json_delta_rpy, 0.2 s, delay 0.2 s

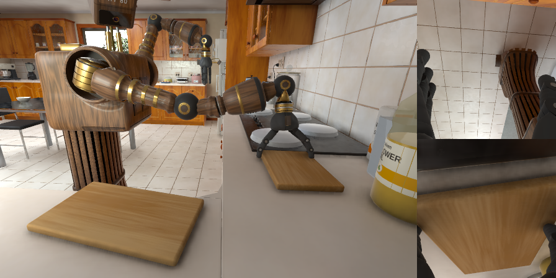R 763 -316 918, 6 -28 -96, 100 0 7, 126, tips 0 -86 137, 23 95 133, 0 89 137, -23 80 141. L 433 372 1120, 0 0 -100, 0 -100 0, 126, tips 0 76 145, 23 -74 147, 0 -74 147, -23 -74 147. Camera 542 -1003 1195, -6 95 -31, 100 7 2

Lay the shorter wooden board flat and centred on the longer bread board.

{"right": {"position": {"x": -8.3, "y": -18.1, "z": -0.3}, "rotation": {"roll": 0.1, "pitch": -0.1, "yaw": -7.1}, "grip": 0.79, "thumb": {"thumb_x": 0.0, "thumb_y": 5.1, "thumb_z": 2.3}, "index": {"index_x": 0.0, "index_y": -2.5, "index_z": 2.4}, "middle": {"middle_x": 0.0, "middle_y": -3.9, "middle_z": 2.6}, "ring": {"ring_x": 0.0, "ring_y": -6.6, "ring_z": 3.4}}}
